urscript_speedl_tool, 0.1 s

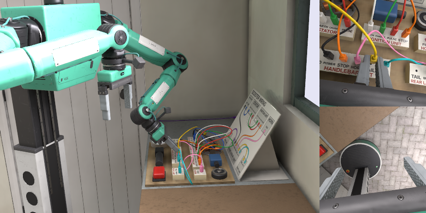R -136 296 1026, 0 100 0, -43 0 -90, 110. L 39 601 1457, 66 75 0, -1 0 -100, 11. Base. Camera 671, -1 27 96, 100 5 0

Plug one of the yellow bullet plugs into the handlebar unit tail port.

speedl(in_tool([0.000, 0.000, 0.000, 0.00, 0.00, 0.00]), a=5) # right
rq_move(0) # right
speedl(in_tool([-0.014, 0.000, 0.015, 0.00, 0.00, 0.00]), a=5) # left
rq_move(255) # left
set_base([0.000, 0.000, 0.00])
